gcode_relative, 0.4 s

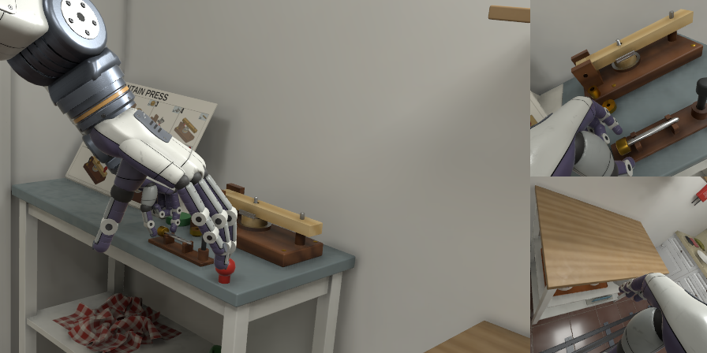R 489 -281 1161, 0 0 -100, 100 0 0, 96, tips 15 -12 123, 21 106 124, 4 106 125, -13 107 122, -28 104 102. L 406 499 915, 19 -18 -97, -71 -70 0, 21, tips 15 -21 124, 15 -72 126, 6 -43 74, -10 -40 66, -21 -40 59. Base. Camera 562 -963 1409, 3 97 -24, 100 -1 8

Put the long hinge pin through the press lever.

T2 G91 G1 X-0.2 Y0.0 Z-1.0 A0.0 B0.0 C0.0 S12.0
T2 M100 (thumb) 0.1 -4.6 0.0
T2 M100 (index) 0.3 5.9 0.1
